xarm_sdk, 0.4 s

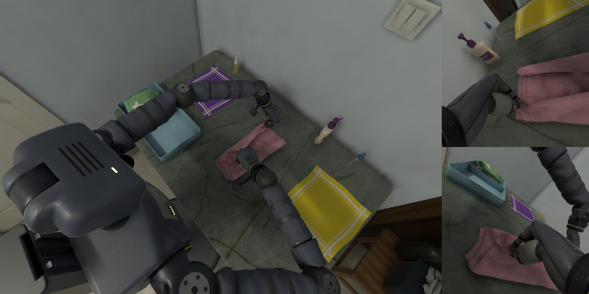R 455 5 61, 8 27 -96, 27 92 28, 0, tips 14 39 125, 16 53 126, 6 45 63, -10 42 56, -22 41 51. L 695 53 44, -4 9 -100, -43 90 10, 0, tips 15 -41 125, 16 -53 126, 6 -45 63, -10 -43 56, -22 -42 51. Base. Camera 189 -203 876, 27 34 -90, 76 -65 -2
right.set_servo_cartesian([455.2, 5.0, 61.5, 163.7, 0.1, 163.8])
right.set_gripper_position(0)
right.move_thumb(13.7, 39.2, 124.6)
right.move_index(16.3, 53.3, 126.1)
right.move_middle(6.3, 45.1, 62.6)
right.move_ring(-9.9, 42.4, 56.2)
right.move_little(-21.6, 41.5, 50.9)
left.set_servo_cartesian([695.0, 53.5, 44.4, 174.4, 0.0, -154.4])
left.set_gripper_position(0)
left.move_thumb(14.6, -40.5, 125.1)
left.move_index(16.3, -53.4, 126.1)
left.move_middle(6.4, -44.8, 62.8)
left.move_ring(-10.1, -42.8, 56.2)
left.move_little(-22.0, -41.7, 50.8)
base.move(0.0, 0.0, 0.0)

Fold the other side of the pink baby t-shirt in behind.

right.set_servo_cartesian([454.3, -0.9, 45.8, 163.2, 0.0, 163.8])
right.set_gripper_position(5)
right.move_thumb(16.6, 57.9, 116.8)
right.move_index(19.7, 31.9, 117.3)
right.move_middle(6.3, 44.8, 63.1)
right.move_ring(-10.0, 42.7, 56.1)
right.move_little(-21.2, 41.5, 50.9)
left.set_servo_cartesian([694.8, 52.2, 39.5, 174.1, 0.2, -154.4])
left.move_thumb(21.7, -84.5, 98.5)
left.move_index(26.5, -9.9, 97.6)
left.move_middle(6.4, -44.6, 62.9)
left.move_ring(-10.6, -42.2, 55.9)
left.move_little(-21.5, -41.5, 51.2)
base.move(0.2, 0.0, 0.0)
